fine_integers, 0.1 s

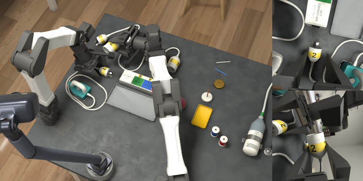R 431 232 119, -13 98 -14, 3 15 99, 45. L 344 233 29, 9 -26 -96, -99 -14 -5, 59. Camera -251 -406 1346, 39 31 -87, 54 -84 -5
43069,23230,11904,987,-22869,-19698,4496,34437,23285,2946,22421,-19582,3597,5914

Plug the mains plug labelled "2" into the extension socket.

43069,23231,11904,987,-22870,-19701,3496,35078,23274,2077,22558,-19700,3804,5906
